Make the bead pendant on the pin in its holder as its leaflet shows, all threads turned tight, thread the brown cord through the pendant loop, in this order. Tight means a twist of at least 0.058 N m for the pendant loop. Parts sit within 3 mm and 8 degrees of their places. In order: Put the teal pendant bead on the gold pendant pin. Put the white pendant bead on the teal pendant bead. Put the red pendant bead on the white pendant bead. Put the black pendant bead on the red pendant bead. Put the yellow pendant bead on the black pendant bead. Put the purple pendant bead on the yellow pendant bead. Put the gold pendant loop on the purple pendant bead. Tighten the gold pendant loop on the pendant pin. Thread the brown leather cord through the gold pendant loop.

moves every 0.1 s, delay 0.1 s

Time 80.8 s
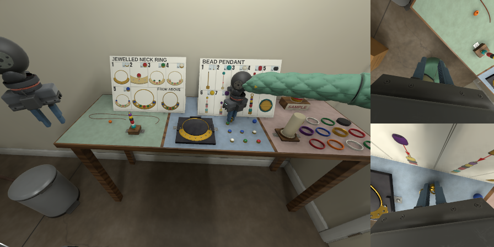C541 R561619395499600500592501538014e658541317 L388578344500600500590500544030e306571260 E507541

R501499499
R500497499
R500489499
R497480498e496490503
R487475497
R474473495
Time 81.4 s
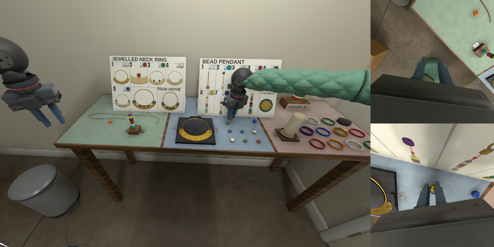C541 R560614395499600500592501538014e658539316 L388578344500600500590500544030e306571260 E507541

R462474494
R456476493
R452475492500499500500e467486526
R452474491e466485525
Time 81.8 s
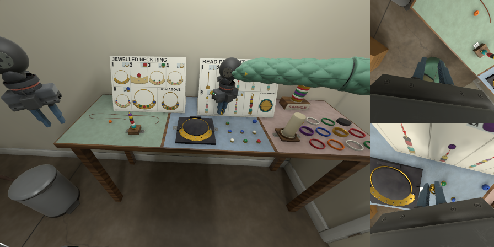C541 R543603393499600500592501539014e650534323 L388578344500600500590500544030e307571260 E507541

R451474491e465485524
R451475491
R450477491
R450479492
